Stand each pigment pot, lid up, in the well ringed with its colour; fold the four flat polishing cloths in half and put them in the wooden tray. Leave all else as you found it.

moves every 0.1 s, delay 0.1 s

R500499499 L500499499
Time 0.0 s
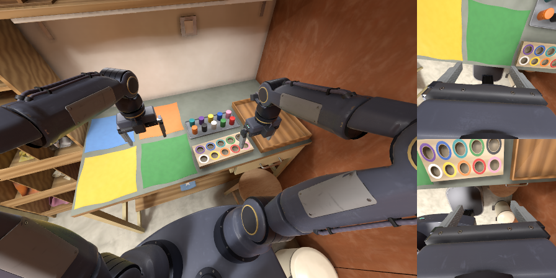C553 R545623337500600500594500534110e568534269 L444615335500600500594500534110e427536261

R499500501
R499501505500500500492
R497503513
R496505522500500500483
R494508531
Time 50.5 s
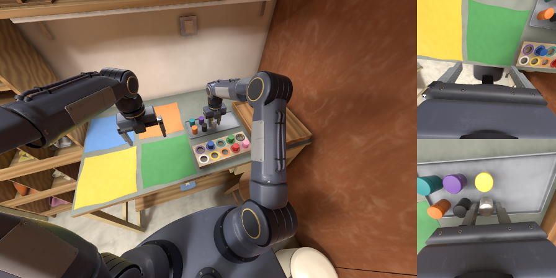C553 R508661395500600500594500533038e540563336 L444615335500600500594500534110e427536261

R500499499500500500496
hold
R500499499501500500496
hold
R500499499500500500496
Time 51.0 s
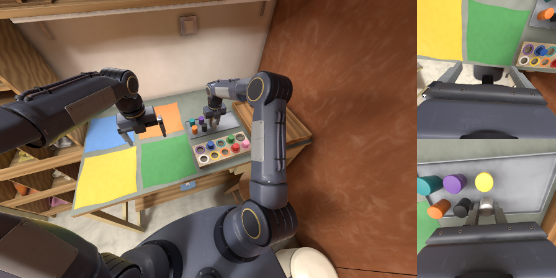C553 R508661395500600500594500533031e540563335 L444615335500600500594500534110e427536261

hold
hold
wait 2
R500496499
R500492499
R499484499
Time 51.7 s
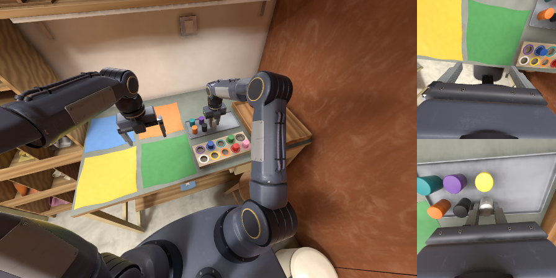C553 R508661395500600500594500533031e540563335 L444615335500600500594500534110e427536261

R499477499
R500469499e505491493
R500463497e506489491
R499462490
R495465479
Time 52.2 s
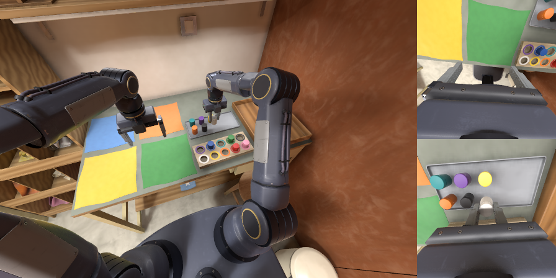C553 R508646395500600500594500533031e542556330 L444615335500600500594500534110e427536261

R492477467
R489490458
R489497454
R489499454
R489499454
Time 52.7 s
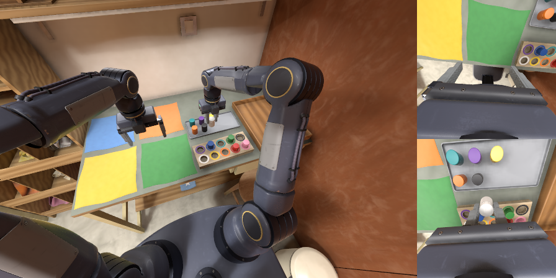C553 R504639379500600500594500533031e545547320 L444615335500600500594500534110e427536261

R488499453
R488499452
R489500453
R489503455
R490507459
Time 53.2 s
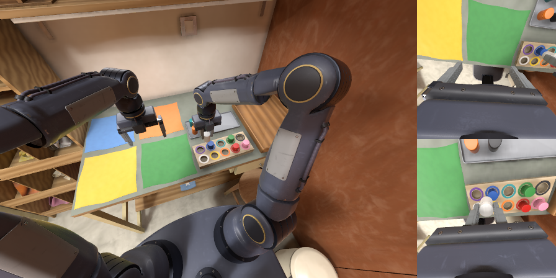C553 R497639353500600500594500533031e547539307 L444615335500600500594500534110e427536261

R492515470
R495522481
R498525492
R500523496
R500516499
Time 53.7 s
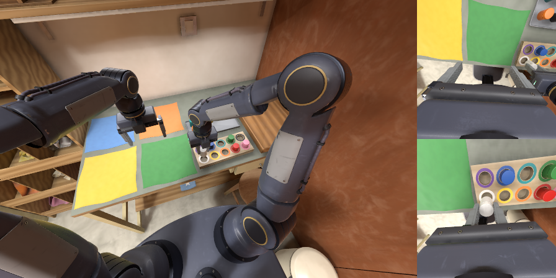C553 R494649342500600500594500533031e543540309 L444615335500600500594500534110e427536261

R501511499
hold
hold
hold
hold
hold
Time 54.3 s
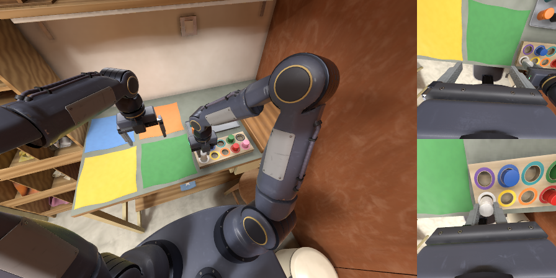C553 R494653342500600500594500533031e542540310 L444615335500600500594500534110e427536261

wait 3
R500501499
R501504498
R501507498
R501508499
R500509499
R500509499
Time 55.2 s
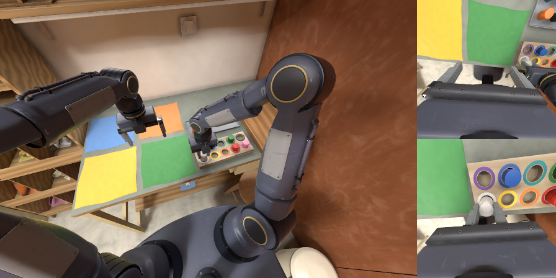C553 R494655341500600500594500533031e541541311 L444615335500600500594500534110e427536261

R500508499
R500506499
R501503499
hold
hold
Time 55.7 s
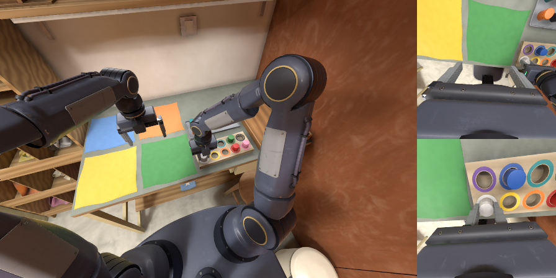C553 R494659341500600500594500533031e539542314 L444615335500600500594500534110e427536261

hold
R500499499500500500515
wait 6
R500500499
hold
hold
hold
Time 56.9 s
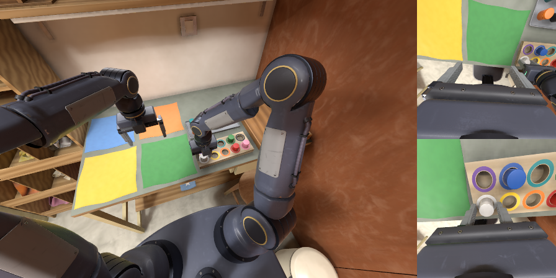C553 R494659341500600500594500533046e539543314 L444615335500600500594500534110e427536261

hold
hold
R500500500
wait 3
R501496499
R501492499
R500485499
R500479500
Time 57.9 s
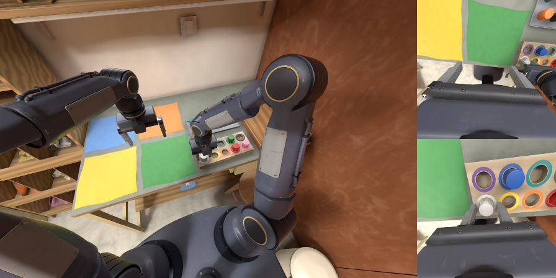C553 R495658341500600500594500533046e541542312 L444615335500600500594500534110e427536261

R499472502
R497469507
R494475520
R490484533
R488494541
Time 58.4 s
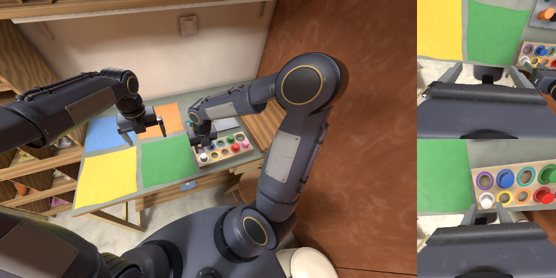C553 R493645347500600500594500533046e543541310 L444615335500600500594500534110e427536262

R487498543
R488499543
R488499543
R487500544
R487501542e485524526
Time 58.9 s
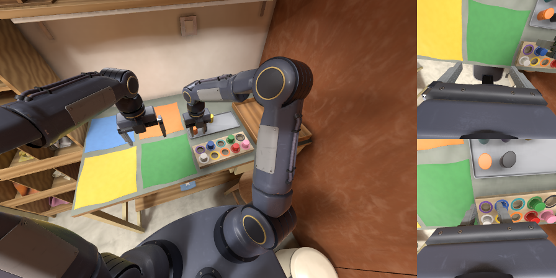C553 R486644370500600499594500533046e535549323 L444615335500600500594500534110e427536261

R489504539
R491509533
R494515521
R496518511
R499514503
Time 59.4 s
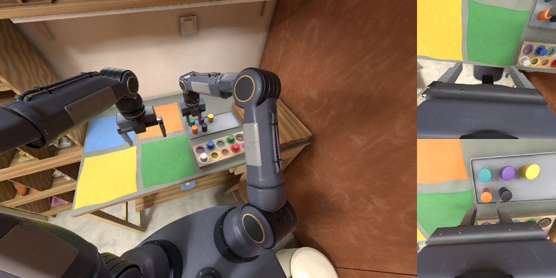C553 R482648386500600499594500533046e529559331 L444615335500600500594500534110e428536261

R499509500
R500504499
hold
hold
hold
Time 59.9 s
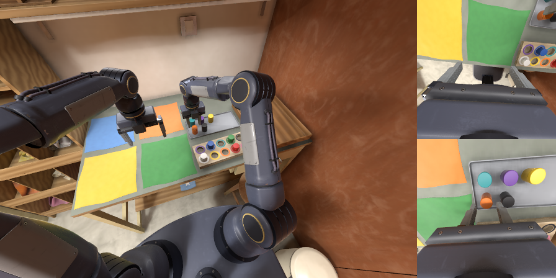C553 R481652387500600500594500533046e528561333 L444615335500600500594500534110e427536261

R500502499
R500505499
R500510499
R500512499
R501514499
R501514499
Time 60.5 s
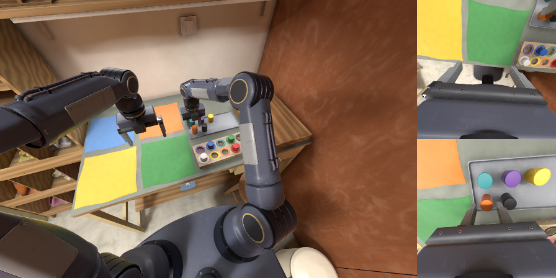C553 R481656387500600500594500533046e528562334 L444615335500600500594500534110e428536261

R501511499
R500508499
hold
hold
hold
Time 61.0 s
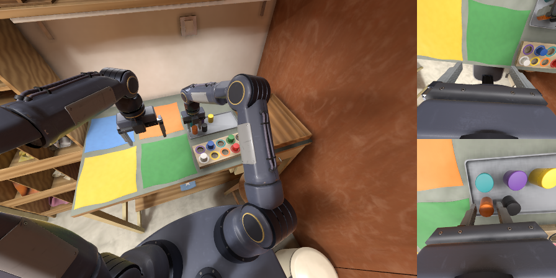C553 R481661387500600500594500533046e527564335 L444615335500600500594500534110e428536261

R500499499500500500496
hold
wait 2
R501499499500500500496
hold
R500499499500500500496
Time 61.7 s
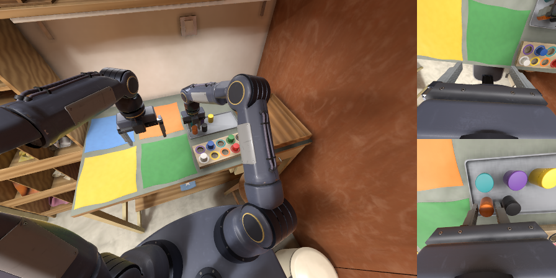C553 R481661387500600499594500533038e527564335 L444615335500600500594500534110e428536261

R500499499
R500499499501500500496
hold
R500499499500500500496
hold
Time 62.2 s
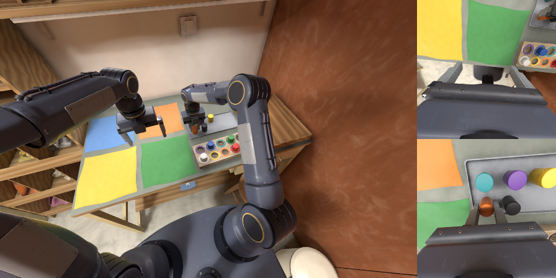C553 R481661387500600500594500533031e527564335 L444615335500600500594500534110e428536261

hold
hold
R501496499
R501492499
R500485499
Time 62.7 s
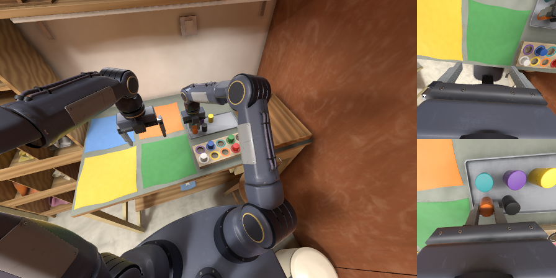C553 R482660387500600500594500533031e527564335 L444615335500600500594500534110e428536261

R499479499
R500470499
R501464498
R506462494
R513464488
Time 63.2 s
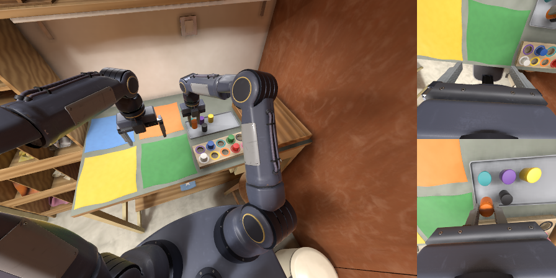C553 R482645386500600500594500533031e530557330 L444615335500600500594500534110e428536261

R523477479
R530489472
R534497469
R535499468
R534499468
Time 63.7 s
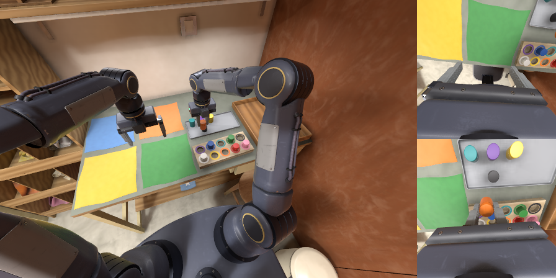C553 R497639373499600500594500533031e542546318 L444614335500600500594500534110e427536261

R535499468
R535499467
R535500468
R532503469
R528508473
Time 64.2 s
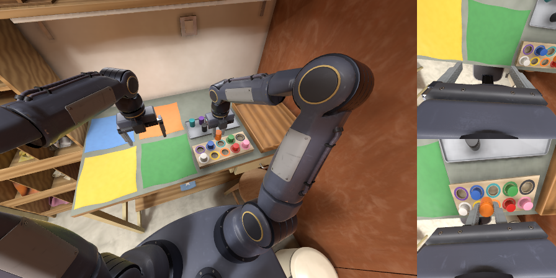C553 R514639357499600500594500533031e555539304 L444614335500600500594500534110e427536261

R521516480
R513523487
R505525494
R501522498
R500515499
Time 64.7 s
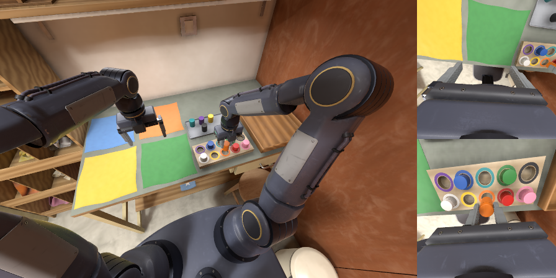C553 R520650351500600499594500533031e556539304 L444615335500600500594500534110e427536261

R500509499
R500504499
hold
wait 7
R500501499
R501503499
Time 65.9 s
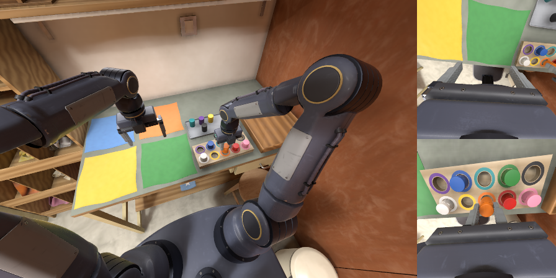C553 R520653351500600500594500533031e555540306 L444615335500600500594500534110e427536261

R501507499
R500509499
R500509499
R500509499
R500508499
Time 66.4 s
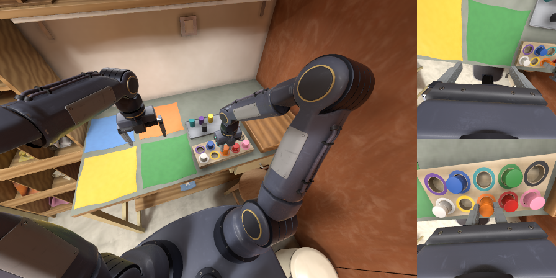C553 R521657351500600499594500533031e554541309 L444615335500600500594500534110e427536261

R500506499
hold
hold
R499500499
hold
R500500499500500500515
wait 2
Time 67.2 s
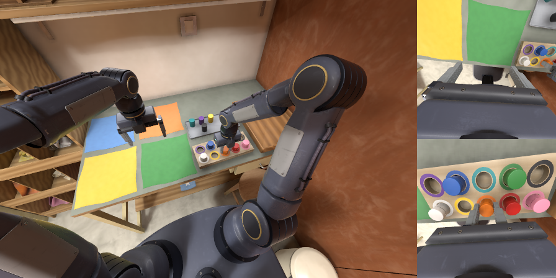C553 R521659351500600500594500533031e553542311 L444615335500600500594500534110e427536261

R500500499
hold
hold
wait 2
R500496499
R500492499
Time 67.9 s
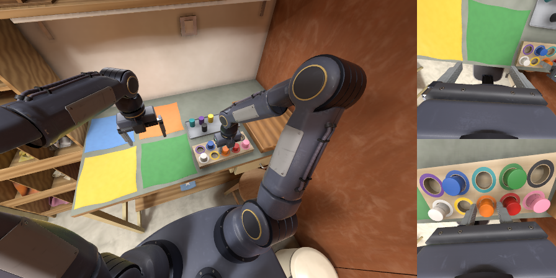C553 R521659351500600499594500533046e553542310 L444615335500600500594500534110e427536261

R500485499
R499479500
R498471502
R495469506
R488474517
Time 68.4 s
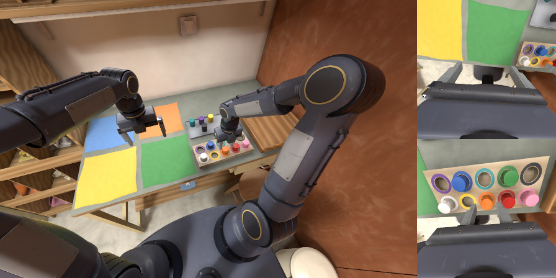C553 R520649352500600500594500533046e555540305 L444615335500600500594500534110e427536261

R481485528
R476494536e486513528
R475498538
R476500537
R474499537
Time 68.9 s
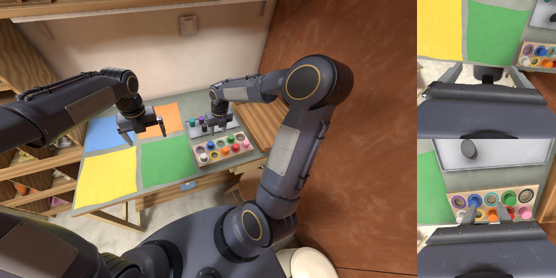C553 R508644370500600499594500533046e549545316 L444614335500600500594500534110e427536261

R474499537
R475500537
R477504535
R481509529
R488515519
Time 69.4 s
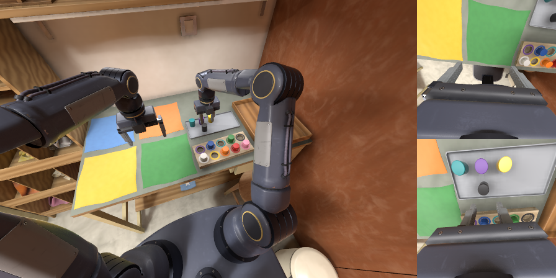C553 R496645388500600499594500533046e537556329 L444614335500600500594500534110e427535261

R494518510
R498515503
R499510500
R500504499
hold
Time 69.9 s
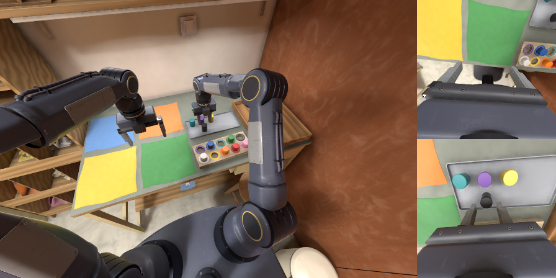C553 R495652391500600499594500533046e535560333 L444614335500600500594500534110e427535261

hold
hold
R500502499
R500505499
R500510499
R500512499
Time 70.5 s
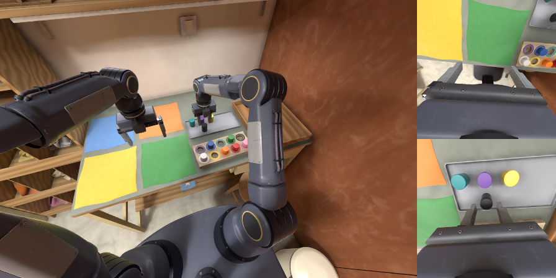C553 R495655391500600499594500533046e535561334 L444614335500600500594500534110e427535261

R500514499
R500513499
R500511499
R500507499
R501503499
